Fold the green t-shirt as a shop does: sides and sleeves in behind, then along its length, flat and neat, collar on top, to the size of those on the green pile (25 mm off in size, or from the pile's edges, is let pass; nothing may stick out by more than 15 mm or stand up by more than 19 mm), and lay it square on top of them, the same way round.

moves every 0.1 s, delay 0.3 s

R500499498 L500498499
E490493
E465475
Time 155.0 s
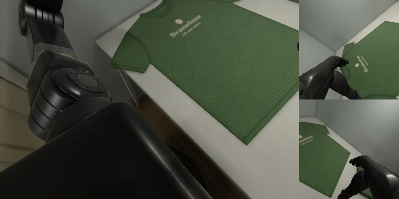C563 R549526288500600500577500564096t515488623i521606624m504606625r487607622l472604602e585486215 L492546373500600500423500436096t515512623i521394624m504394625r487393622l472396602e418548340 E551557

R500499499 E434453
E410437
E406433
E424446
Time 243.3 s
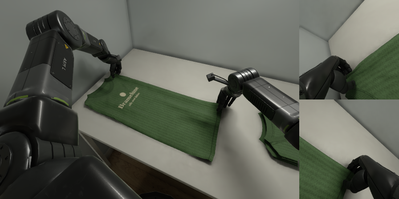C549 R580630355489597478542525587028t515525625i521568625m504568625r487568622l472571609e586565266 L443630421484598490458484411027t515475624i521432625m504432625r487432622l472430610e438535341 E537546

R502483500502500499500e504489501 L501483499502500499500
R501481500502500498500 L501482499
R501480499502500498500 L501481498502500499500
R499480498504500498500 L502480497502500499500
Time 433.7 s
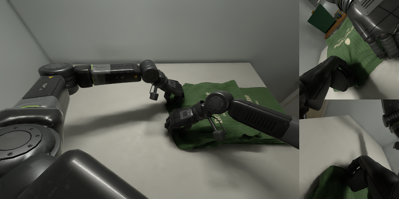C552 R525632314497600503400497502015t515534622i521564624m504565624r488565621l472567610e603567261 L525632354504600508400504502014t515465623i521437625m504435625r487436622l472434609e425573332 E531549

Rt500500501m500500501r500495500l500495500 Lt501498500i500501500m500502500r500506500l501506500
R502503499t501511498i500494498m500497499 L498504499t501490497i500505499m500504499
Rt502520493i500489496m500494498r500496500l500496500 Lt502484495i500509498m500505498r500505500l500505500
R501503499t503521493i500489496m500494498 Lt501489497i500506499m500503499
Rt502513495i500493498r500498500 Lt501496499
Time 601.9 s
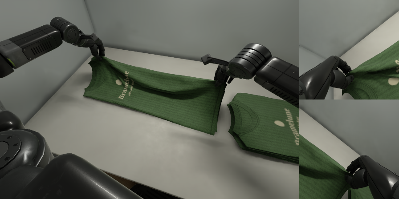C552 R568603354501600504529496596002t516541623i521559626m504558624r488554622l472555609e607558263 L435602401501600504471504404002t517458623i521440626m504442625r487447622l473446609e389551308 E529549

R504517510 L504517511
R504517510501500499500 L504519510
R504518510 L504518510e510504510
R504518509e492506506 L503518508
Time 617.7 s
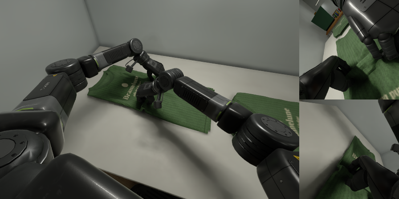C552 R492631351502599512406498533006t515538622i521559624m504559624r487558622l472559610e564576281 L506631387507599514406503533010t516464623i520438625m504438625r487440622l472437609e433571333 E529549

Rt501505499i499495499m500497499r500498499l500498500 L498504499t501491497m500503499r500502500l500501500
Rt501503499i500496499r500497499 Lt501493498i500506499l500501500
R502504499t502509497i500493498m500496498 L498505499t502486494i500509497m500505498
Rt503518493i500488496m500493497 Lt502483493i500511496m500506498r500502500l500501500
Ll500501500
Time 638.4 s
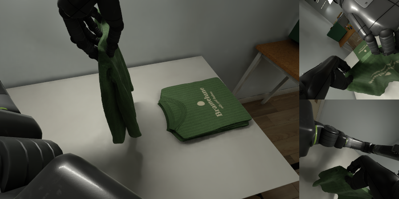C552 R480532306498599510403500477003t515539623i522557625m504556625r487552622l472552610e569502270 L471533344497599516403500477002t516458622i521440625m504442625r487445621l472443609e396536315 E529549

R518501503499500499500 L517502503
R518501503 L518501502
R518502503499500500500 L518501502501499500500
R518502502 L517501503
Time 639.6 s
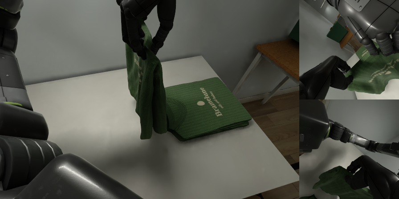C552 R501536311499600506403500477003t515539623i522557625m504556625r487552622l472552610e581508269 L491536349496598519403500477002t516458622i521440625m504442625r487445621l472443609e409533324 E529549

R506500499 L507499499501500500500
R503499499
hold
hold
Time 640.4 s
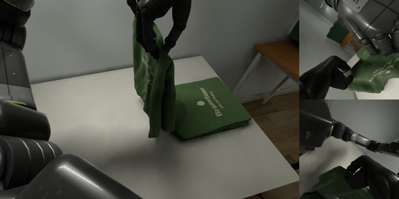C552 R505536312498600505403500476003t515539623i522557625m504556625r487552622l472552610e584509269 L496536350495598519403500477002t516458622i521440625m504442625r487445621l472443609e412532326 E529549

hold
hold
hold
hold
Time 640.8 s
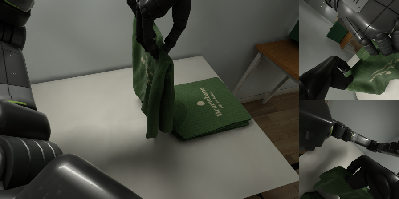C552 R505536312498600505403500476003t515539623i522557625m504556625r487552622l472552610e584509269 L496536350495598519403500477002t516458622i521440625m504442625r487445621l472443609e412532326 E529549

hold
hold
R502501498 L502501499
R504503498 L504503499
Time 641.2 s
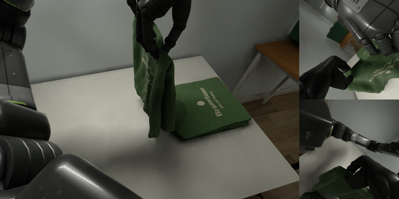C552 R505536312498600505403500476003t515539623i522557625m504556625r487552622l472552610e584509269 L496536350495598519403500477002t516458622i521440625m504442625r487445621l472443609e412532326 E529549

R506506499499501500500 L507506499
R508508499 L509508499
R511511500 L510511500
R512513500 L511513501
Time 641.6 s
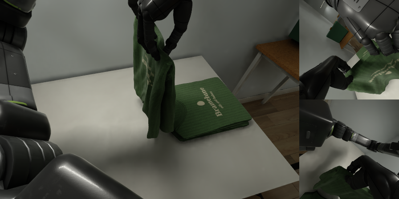C552 R506538312499600505403500477003t515539623i522557625m504556625r487552622l472552610e585510269 L497538350496598519403500477002t516458622i521440625m504442625r487445621l472443609e412532326 E529549

R512515500 L512515501e502504502
R512515501 L512516501e502504502
R512515501 L512514501e503502502
R513514501 L513513501
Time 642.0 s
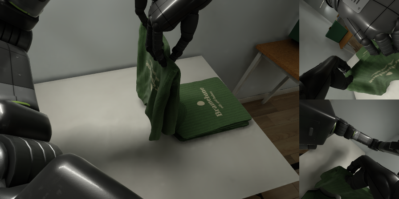C552 R510543313499600504403500477003t515539623i522557625m504556625r487552622l472552610e589514269 L501543351495598519403500477002t516458622i521440625m504442625r487445621l472443609e414534328 E529549

R515512502 L515512502
R516511502 L516511503
R517509502 L517509503
R517509502e509506496 L517508503
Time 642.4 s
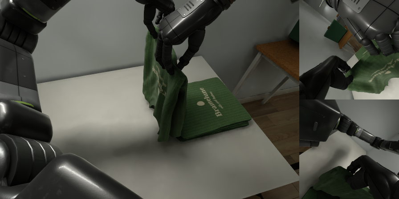C552 R515550314499600504403500477003t515539623i522557625m504556625r487552622l472552610e593518268 L506550353495598519403500477002t516458622i521440625m504442625r487445621l472443609e416535329 E529549

R518508503e508504496 L518509502
R518507503e508505496 L517508503
R517508503500501500500e508507497 L517508502
R518509502e508507497 L517509503
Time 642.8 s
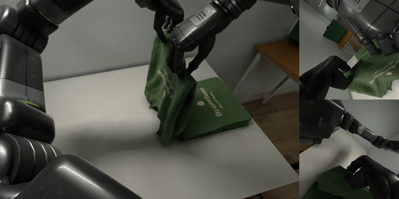C552 R522554316498600504403499477003t515539623i522557625m504556625r487552622l472552610e597520267 L513554354495598519403500477002t516458622i521440625m504442625r487445621l472443609e421536332 E529549

R518509502 L518508503
R517509502500500501500 L517508503500500499500
R517509503 L517509502
R517509503 L517510502
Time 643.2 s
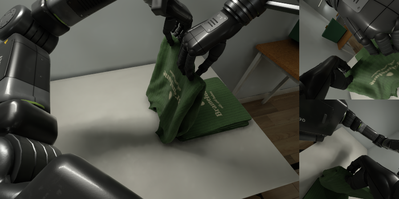C552 R529558317498600504402499478003t515539623i522557625m504556625r487552622l472552610e600523265 L520558356495598519403500477002t516458622i521440625m504442625r487445621l472443609e426537334 E529549

R517509502500501500500 L517509502
R517510502 L517509503
R517510502 L516510503
R516510503 L516510503
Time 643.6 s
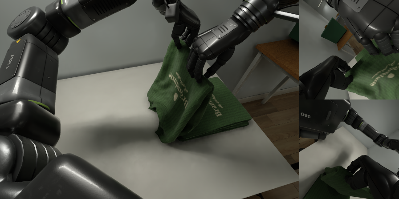C552 R536562319497600504402498479003t515539623i522557625m504556625r487552622l472552610e603527264 L527562358496598519403501477002t516458622i521440625m504442625r487445621l472443609e432538336 E529549

R516510502500501500500e506506496 L516511502
R516511502e506504495 L516511502
R516511502500501501500 L515511502i500513496
R516512502 L516511503
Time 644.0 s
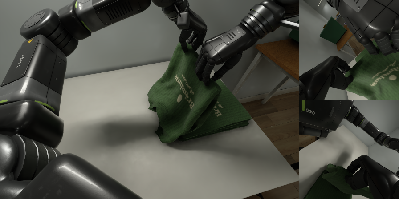C552 R542567321497600504402498479003t515539623i522557625m504556625r487552622l472552610e606530262 L533567359496598519403501477002t516458622i521440625m504442625r487445621l472443609e437540337 E529549

R516511502500501500500 L516511503
R515511502 L515512502t502481492m500507498r500501500l500501500
R515512502500501500500 L514511502
R515512502 L514511502
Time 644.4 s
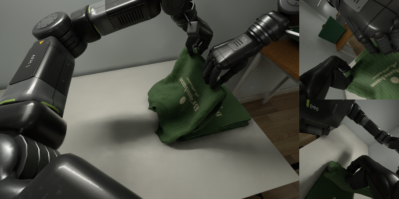C552 R549572322497600504402497481003t515539623i522557625m504556625r487552622l472552610e608533261 L539572361496598519403501477002t516459622i521441625m504442625r487445621l472443609e442542338 E529549

R515512503500501500500 L515512503t502480491i499514495m501508497r500502500l501501500
R515511503 L515512503
R514512502500501500500 L515512503501500499500e514503501
R514512502 L514512502l500501500
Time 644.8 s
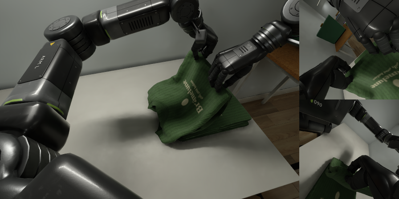C552 R555577324497600504402497482003t515539623i522557625m504556625r487552622l472552610e610536260 L545577362496598519403500477002t516459623i521441625m504442625r487446622l472444609e448545339 E529549

R514512502501501500500e503505497 L514512502
R515512502501501500500 L514512502
R513511501500501500500 L512511502
R510510501500501500500 L510510501
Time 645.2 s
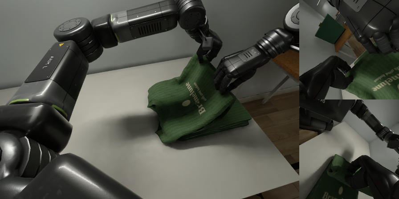C552 R560582325496600504402497483003t515539623i522557625m504556625r487552622l472552610e611539259 L551582364497598519403501477002t516459623i522441625m504443625r487447622l473446609e453546339 E529549

R507505501500501500500 L507506501
R505504501 L505504501
hold
hold
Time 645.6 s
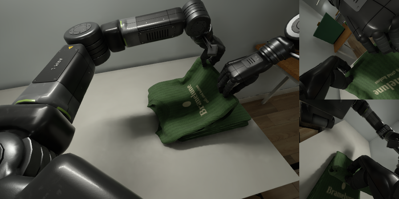C552 R565587326496600504401497484003t515539623i522557625m504556625r487552622l472552610e612542258 L556587365497598519403501477002t516459623i522441625m504443625r487447622l473446609e457548339 E529549

hold
hold
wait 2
R499499499 L499498499
hold
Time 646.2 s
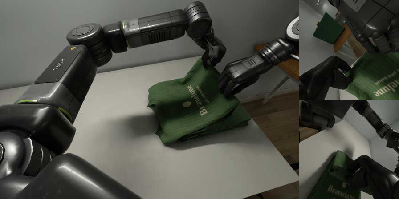C552 R565588327496600504401497484003t515539623i522557625m504556625r487552622l472552610e612542259 L556587365497598520403501477002t516459623i522441625m504443625r487447622l473446609e458549339 E529549

hold
L499499499
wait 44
R501500499 L501500500
R503502500500501501500 L504502500
R506505501 L506505501
R509507502 L508507501
R511509502 L511510502
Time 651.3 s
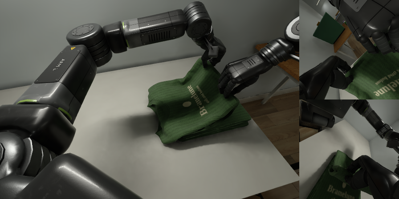C552 R566588327496600504401496484003t515539623i522557625m504556625r487552622l472552610e612543259 L557588366497598520403502477002t516459623i522441625m504443625r487447622l473446609e458549339 E529549

R512511502500501500500 L513511502
R513512503 L513512502
R514512503501501500500 L513512502
R513511503501501500500 L513512502
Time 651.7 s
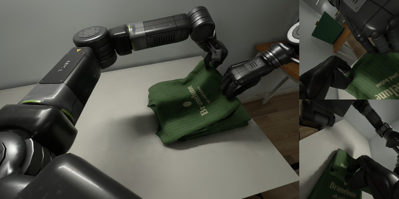C552 R570592328495600503401496485003t515539623i522557625m504556625r487552622l472552610e612545259 L561592367497598519403501477002t516459623i522441625m504443625r487447622l473446609e462551338 E529549

R513512503 L513512502
R513512503500502500500e498504502 L513512502
R513512503 L513512503
R513511502501502501500 L513512502
